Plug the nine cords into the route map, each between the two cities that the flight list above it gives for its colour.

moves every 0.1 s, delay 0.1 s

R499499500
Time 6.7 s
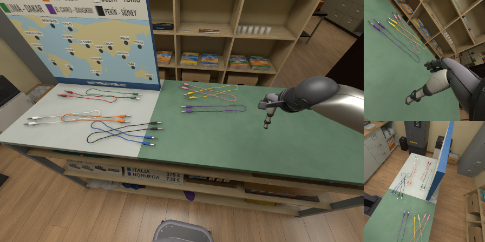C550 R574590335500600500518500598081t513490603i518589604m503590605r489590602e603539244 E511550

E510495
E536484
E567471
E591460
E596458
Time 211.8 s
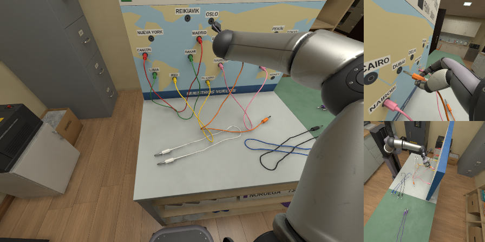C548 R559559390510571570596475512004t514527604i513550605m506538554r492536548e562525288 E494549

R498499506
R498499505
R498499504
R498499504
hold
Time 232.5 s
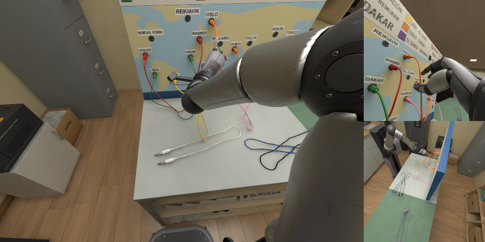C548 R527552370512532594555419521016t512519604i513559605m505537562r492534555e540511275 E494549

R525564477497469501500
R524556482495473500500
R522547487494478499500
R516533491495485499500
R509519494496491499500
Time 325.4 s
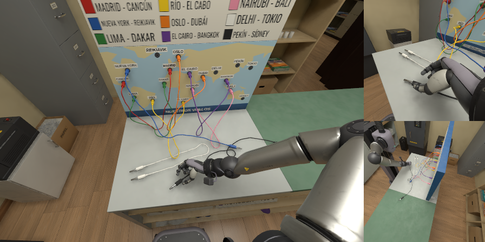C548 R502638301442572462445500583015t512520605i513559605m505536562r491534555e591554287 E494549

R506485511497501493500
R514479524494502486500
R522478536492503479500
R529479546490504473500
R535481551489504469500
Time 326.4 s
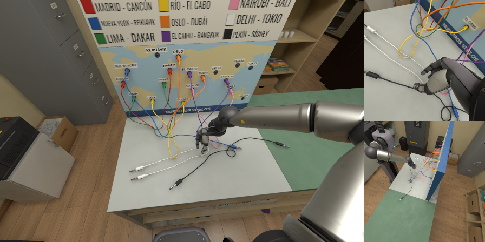C548 R524627329488587452466542584015t512520605i513559605m505536562r491534555e587544286 E494549

R540491534513504463500
R538495526516505464500
R535497520519506465500
R531501514520508465500
R528505510521509466500
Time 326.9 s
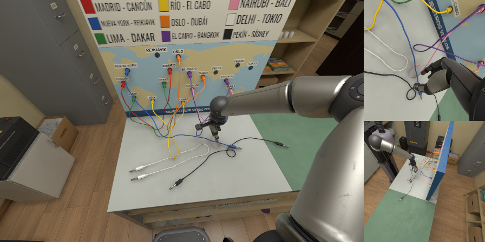C548 R540625341528590467492537593015t512520605i513559605m505536562r491534555e571531289 E494549

R525510506521510467500
R523515504520511468500
R520519503517511471500
R517522502514510474500
R513524501510507483500
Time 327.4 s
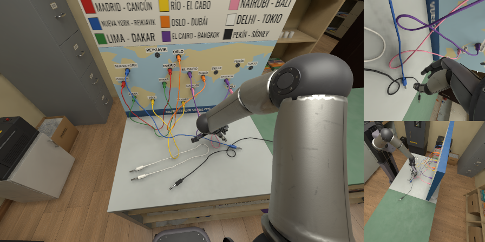C548 R552630344561577481517510598015t512520605i513559605m505536562r491534555e548529295 E494549

R510523499
R506517498
hold
R501503499501500499500
hold
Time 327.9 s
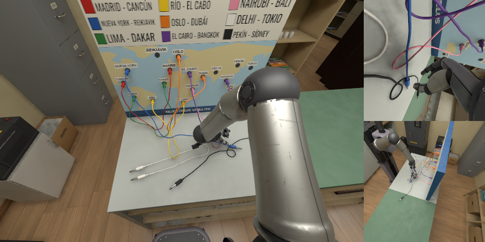C548 R555637344569571483523501597015t512520605i513559605m505536562r491534555e540537301 E494549

hold
hold
R507501497501497502500t500504500i500496500
R515503495501495503500t500504499i500496499
R522507493501493504500t500503500i500497500
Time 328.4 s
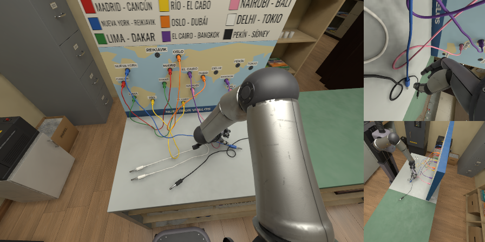C548 R556637344569571485521500598013t512521605i513557606m505536562r491534555e540537301 E494549

R523511493501493504500t500504499i500496499
R517514494t500500501i499500500
R509515497t500504499i500496499
R503515498t500499500i500501500
R500514499t500499500
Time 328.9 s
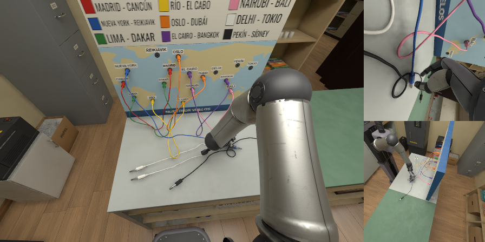C548 R563642343567574490515500599007t513525604i513553605m505536562r491534555e545538301 E494549

R499513499i500502501
R499511499
R499507499
hold
R499501499
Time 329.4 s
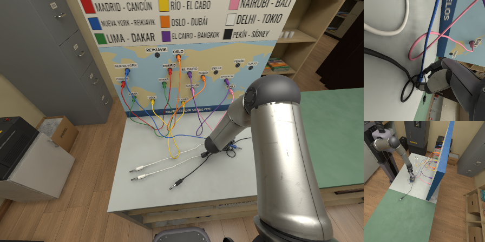C548 R563647342567574490515500599010t512524604i513555606m505536562r491534555e545542304 E494549

hold
Rt500504500i500495500
Rt500505500i500494500
Ri500494500
Rt500504500i501493500
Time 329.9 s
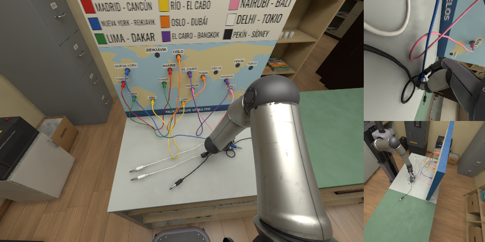C548 R563647342567574490515500599005t512527604i513552606m505536562r491534555e545542304 E494549

Rt500504499i501494498
Rt501511497i502487496m500500498r500500498
Rt502518494i503481492m500500497
Rt502518494i503481493r500500497
Rm500500497
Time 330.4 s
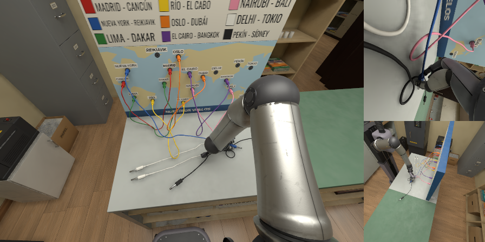C548 R563647342567574490514500599003t512527605i513549606m505537561r491534554e545542304 E494549

Rm500500497r500500498
Rr500500498
Rt502518494m500500497r500500498
hold
Rm500500498r500501498
Rm500500498r500501498
R499498499
R499494499
R499486499m500501498r500501498
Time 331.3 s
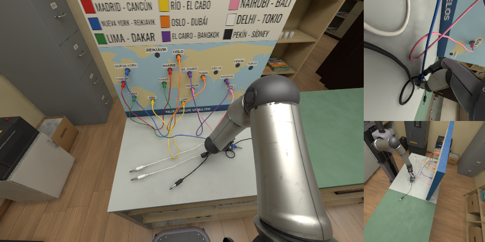C548 R563647342567574490515500599003t512528605i513549606m505537554r491535549e545542304 E494549

R498474499
R494462498501499500500
R479454494504494498500
R463450491508488497500
R449451487510484495500
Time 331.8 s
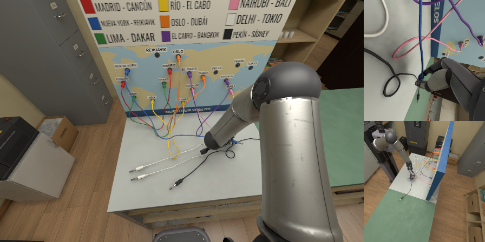C548 R561637342567574492513499599003t512528605i513549606m505538553r491536547e544534299 E494549

R441453486511482494500
R437456486511482493500
R435458488510482493500
R435458489509482492500
R435458491508482492500e472482470
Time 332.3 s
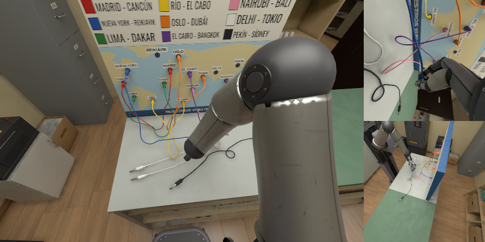C548 R537617338571567521487484598003t512528605i513549606m505538553r491536547e532521288 E494549

R436458492507481492500e480483471
R436457495506479492500e495486479
R438456499505477493500e503486480
R440454503504475494500e508485479
R443451508503472495500e514483477
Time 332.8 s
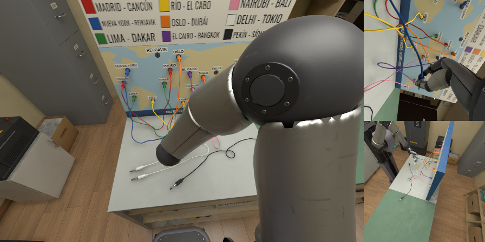C548 R512600337568557546458478588003t512528605i513549606m505538553r491536547e526515278 E494549

R446450512502468495500e528486484
R452450517500465497500e544490493
R459451523499463498500e553494499
R467453529498463500500e557499502
R474456533497462502500
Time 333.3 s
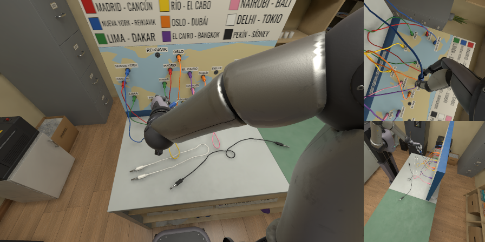C548 R491581344544554572424481562003t512528605i513549606m505538553r491536547e537510273 E494549

R480459537496462503500
R486463541496462504500
R490467547497462505500
R494472552497463505500
R497479554497467505500
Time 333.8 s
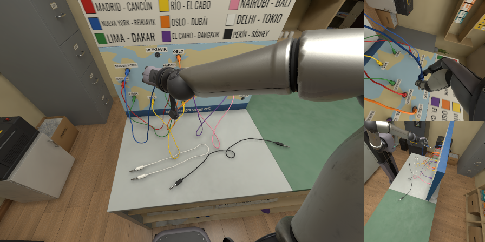C548 R482565360502558581404479518003t512528605i513549606m505538553r491536547e556513277 E494549

R499487552498473504500
R499494545499482503500
R499499535499490502500
R498500522
hold
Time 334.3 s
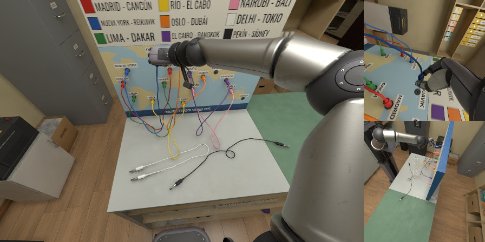C548 R480561377476560576404474490003t512528605i513549606m505538553r491536547e559526290 E494549

hold
hold
hold
hold
hold
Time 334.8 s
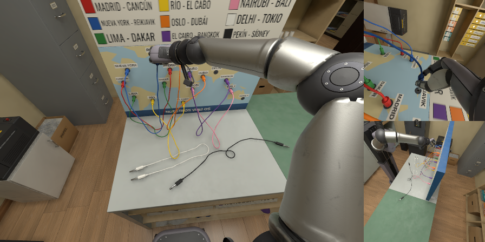C548 R480561379475560576404474489003t512528605i513549606m505538553r491536547e557527292 E494549

hold
hold
hold
hold
hold
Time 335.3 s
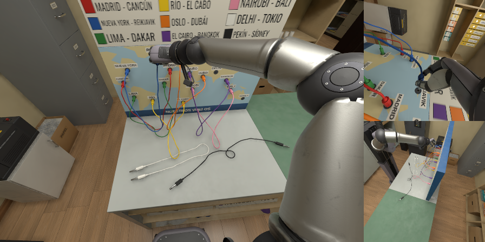C548 R480561379475560576404474489003t512528605i513549606m505538553r491536547e557527292 E494549

hold
R499499501499499500500
R499500504498499500500
R499500505497499499500
R499500506
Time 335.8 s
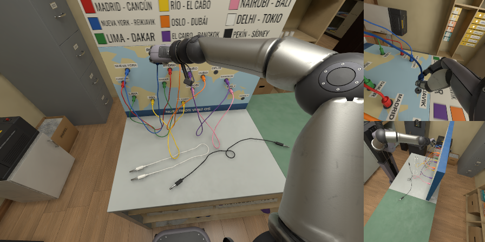C548 R480561380474561575404474489003t512528605i513549606m505538553r491536547e557528293 E494549

R498500506498500500500
R498500506499500500500
R498500506
R499499506
R499499504t504518494
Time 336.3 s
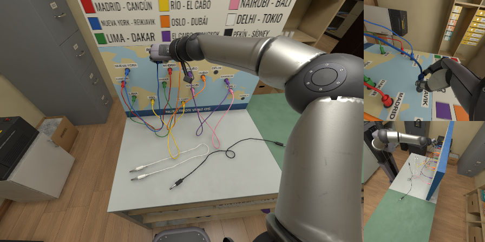C548 R480562383474563574404474489003t512528605i513549606m505538553r491536547e554528294 E494549

R499499503
hold
R499499501
hold
hold
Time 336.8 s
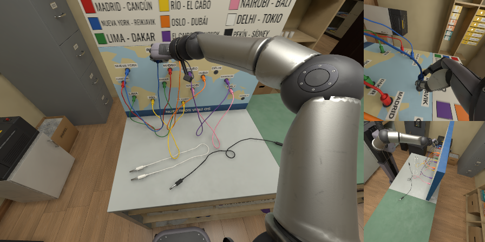C548 R480562384474563574404474489003t512528605i513549606m505538553r491536547e553529295 E494549

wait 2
R499499500t504522491i504478490
R499498501t504523491
Rt504524491
Rt504523491i505477490
R499500502
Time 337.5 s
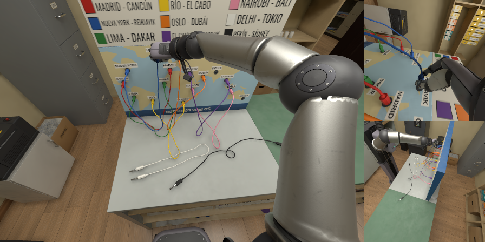C548 R479561385474563574404474489003t512528605i513549606m505538553r491536547e552529295 E494549

R499500505
R499500507
R499500507
hold
hold
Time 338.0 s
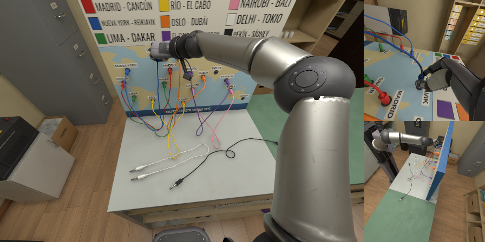C548 R479561387474563574404474489003t513528605i513548606m505538552r491536547e551530296 E494549

R500500504
hold
hold
hold
Rt501518494i503483493
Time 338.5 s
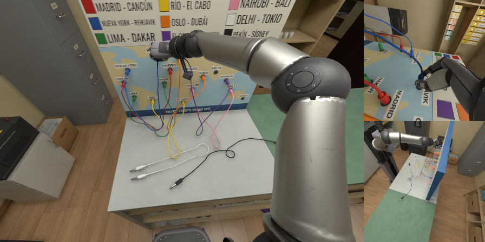C548 R479561387474563574404474488003t513528605i513548606m505538552r491536547e551531297 E494549

Rt500506498i501494498
Rt500499500i500501500
Rt501498500i500502500
Rt501497500i500503500
Rt500496500i499503500
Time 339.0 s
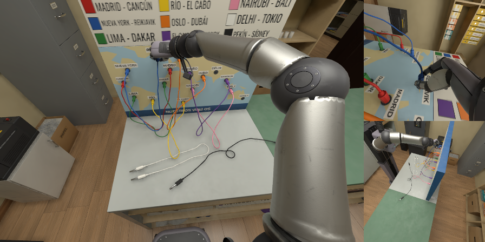C548 R479562388474563574404474489006t513526605i513551606m505538552r491536547e550531297 E494549

Rt499495500i499507499m500499504r500499504
Rt499497500r500498505
Ri500503499m500499507r500498506
Rm500500504r500499505
hold
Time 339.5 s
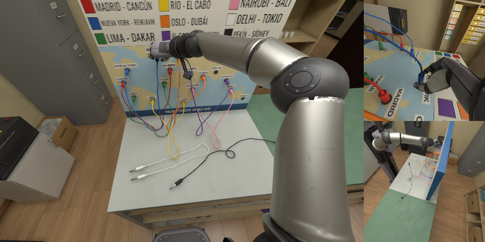C548 R479562388475563574404474489013t513522605i512558605m506536558r491534552e550531297 E494549

R499498497m500500502r500500502
R499497495
R499496494m500500502r500500501
R499497494i500499500m500500502
hold
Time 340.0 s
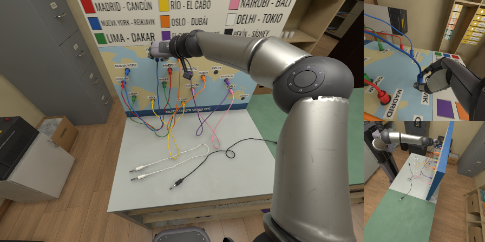C548 R479561387474563574404474489013t513521605i513557605m506536561r491534555e551530296 E494549

R499498497
hold
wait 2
Rt500506500i500495500
hold
Rt500507500i500495500
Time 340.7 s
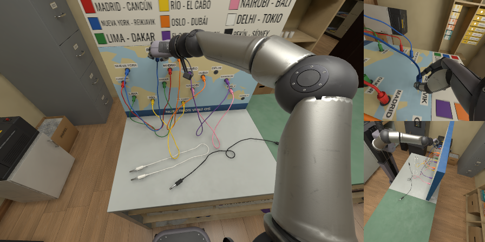C548 R479561386475563574404474489009t513524605i513555605m506536562r491534555e551530296 E494549

Rt500506499i501495500
Rt500501499i501495500
Rt500505499i500496499
Rt501511497i501491497m500500498r500500498
Rt502517494i503486494m500500497
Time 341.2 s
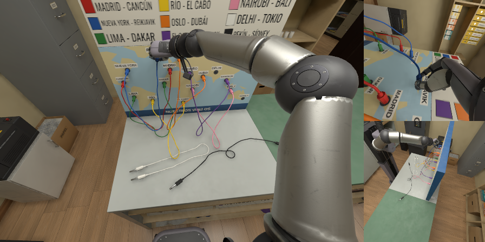C548 R479561386474563574404474489004t513527605i513551606m506536562r491534555e551530296 E494549

Rt502517494i503485494r500500497
Rt502518494i503484494m500500497
Rm500500497r500500498
Rt502517494r500500498
Rm500500497r500500498
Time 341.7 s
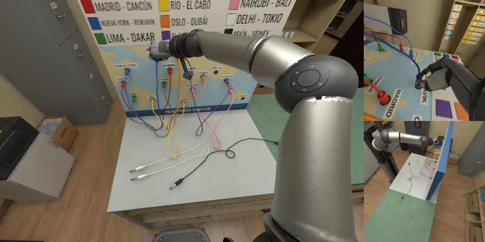C548 R479561386475563574404474489002t513529605i515551606m506536557r491534552e551530295 E494549

hold
Rt502516494i501483493m500500498r500501498
Rt503524489i502476488m500501498
R498499500t504530485i504470483r500501498
Rt505531484i505469483
Ri505470483r500501498
R499500503m500500499
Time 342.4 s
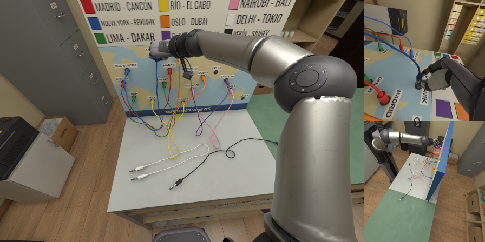C548 R479561386474563574404474489001t513530604i514550605m506537553r491535548e551530296 E494549

R499501508
R499502512
R499503515
R499503517
R499504521
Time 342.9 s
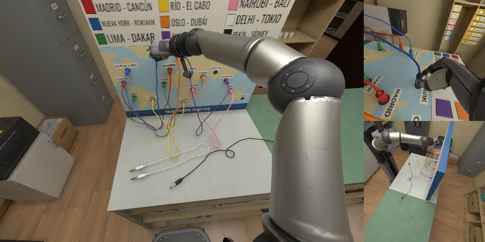C548 R479560389474563573404474488001t515530604i514550605m506537553r491536547e549531298 E494549

R499505522
hold
hold
R497510512
Rt502518490i505479488r500501500
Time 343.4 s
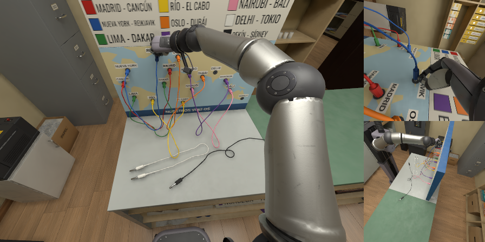C548 R479559393474562574404473489000t514539601i514545604m506537553r491536547e546534301 E494549

Rt501513494i503483492m500500501
Rt499499501i500498500m500499509r500498508
R497509504t499498501i500499500
R499502501t500492502i499504500
R500497498t501485502i499510501r500500503
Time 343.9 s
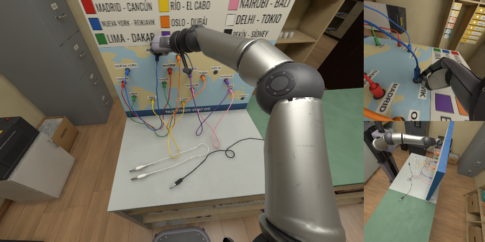C548 R479559393474562574404473489000t512537602i514547604m506536560r491534554e546534300 E494549

Rt501484502i499512501m499500502
R499498494t500487501i499511501
R499500487t500494500i500505500
R499503482i500501500
R499505479
